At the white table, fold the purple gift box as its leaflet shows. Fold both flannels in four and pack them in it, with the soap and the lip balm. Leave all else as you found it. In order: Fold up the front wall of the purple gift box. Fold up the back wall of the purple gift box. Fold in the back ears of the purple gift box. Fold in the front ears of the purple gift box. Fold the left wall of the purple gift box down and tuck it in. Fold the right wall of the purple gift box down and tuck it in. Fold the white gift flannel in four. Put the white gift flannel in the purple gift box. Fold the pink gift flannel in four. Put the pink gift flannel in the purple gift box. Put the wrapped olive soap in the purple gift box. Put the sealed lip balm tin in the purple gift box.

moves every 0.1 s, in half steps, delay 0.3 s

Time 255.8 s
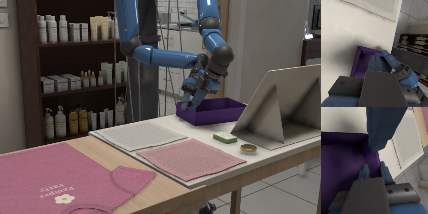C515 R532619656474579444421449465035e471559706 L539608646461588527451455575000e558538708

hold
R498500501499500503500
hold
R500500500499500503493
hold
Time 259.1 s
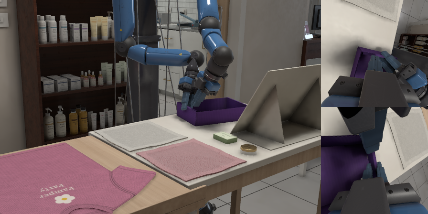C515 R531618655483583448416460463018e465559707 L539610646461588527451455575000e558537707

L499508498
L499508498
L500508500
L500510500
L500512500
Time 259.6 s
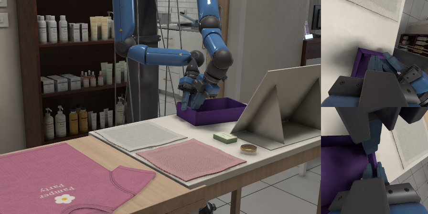C515 R531618655483584448416460463018e465559707 L539612646461588527451455575000e558536706

L498514501
L498516501
L498518501
L498520501
L498520501
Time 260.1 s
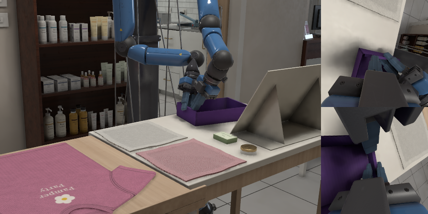C515 R531618655483584448416460463018e465559707 L539613646461588527451455575000e558535705

L498522501
hold
L498524501
hold
hold
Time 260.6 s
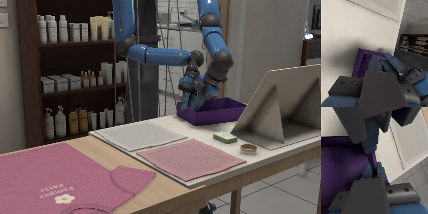C515 R531618655483583448416460463018e465559707 L539614645460588527452455575000e558534704

R497504499501500502500
hold
hold
R500504500501500502490 L498518501
R500502500500500500510 L498512501
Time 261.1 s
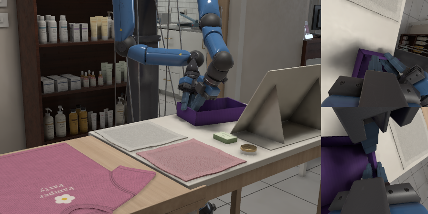C515 R531618655483583448416460463018e465559707 L538614645460587527452455575000e558534703

L500504500
R500500500500500500518 L500496500500500500500
L509486500497500499500
L516476501496500497500
L526470503495498494500
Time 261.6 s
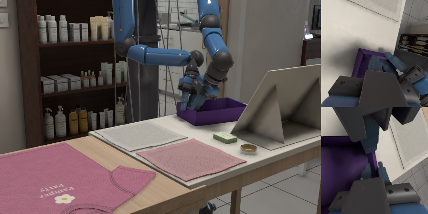C515 R531618655484584448416460463031e465559707 L539613645460588527452455575000e558535704

R501498502 L534468506495498494500
R503492505 L537474509493498494500
R504486509503500501503 L538482511492500493507
R506476513504498500500 L536490516494500492500
R508470516505498497504 L534494519493498490508
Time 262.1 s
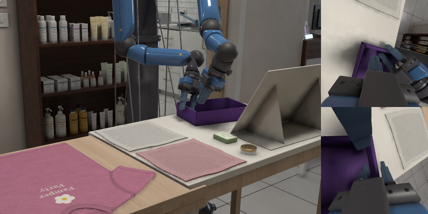C515 R532618655483583447416460463036e465559707 L545606646463590523449460576000e559540710

R504470518506498499500 L534498530491500491500
R501474517506498499500 L534498539491500491507
R498480514507494501500 L533498546492500488500
R493484512508488503500 L532498549492500488503
R489486510510482502500 L529498551490500489500
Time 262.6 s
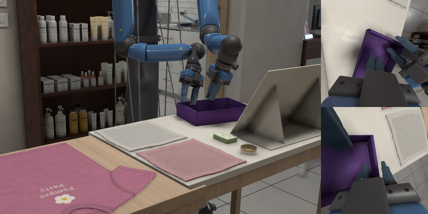C515 R533611659485586451417462460040e465559707 L555604652471594515446471579010e561547721

R486486509512480503503 L525500552490500489503
R482488509515476504500 L518500551492500488500
R480490509518472505504 L512500549493498490504
R479492508518470505500 L507500543494500492500
R479492508519468507500 L500500538495500494503
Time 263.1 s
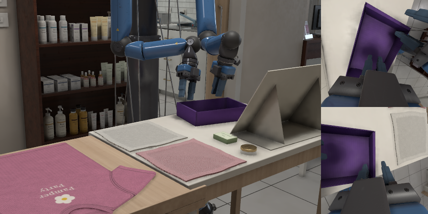C515 R530606662489590458425465444040e460559708 L563603666482598507443484581016e559555739

R479492508519468507500 L494502534497500493500
R479494508518470505500 L489502532498502492504
R479496508518470505500 L484502532499504494500
R482498509518472505500 L482502533499502494503
R486500507513472505500 L481502535499502494500
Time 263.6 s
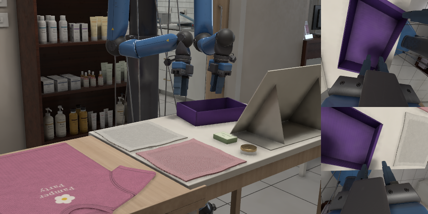C515 R525604664495596472447474420044e455559711 L563603677489599502442492581027e557558753

R487500506508470503500 L481504535499502494504
R487500506505468502500 L481504534498502496500
R485502505505466502500 L481504534498502496504
R486502507507464501500 L482504531500502496500
R487500506507464501500 L482504526500502496503
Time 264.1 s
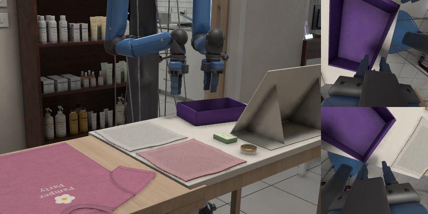C515 R520604666497599483473483405044e453558713 L558604687496600501443497582034e555559764

R487502506508466503500 L484502523
R487502504508466503500 L486502522499502498504
R487502506507464501500 L488502517
R487502506505466502500 L490502511501500497500
R487502506505468502500 L494502507
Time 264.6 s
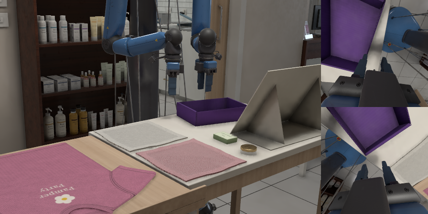C515 R516604668500599490506490401044e450558716 L553605694499600500445499583045e554559772

R489502505505470502500 L499500503500500500500
R491500504505472502500
R491500504505474502500
R493502503505478502500
R493502503504482500500
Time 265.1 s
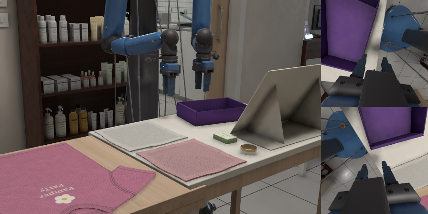C515 R513605669501600495537495407044e448557718 L551605697500600500445500584045e555559775

R495500503503486501500
R496500502503490501500
R500500500502494499500
R500500500500498500500
hold
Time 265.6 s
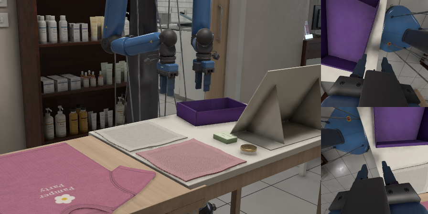C515 R511605670500600500553500415044e449557719 L551605696500600500445500584045e555559775

hold
hold
hold
R498500501 L498500501
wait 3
B500498500
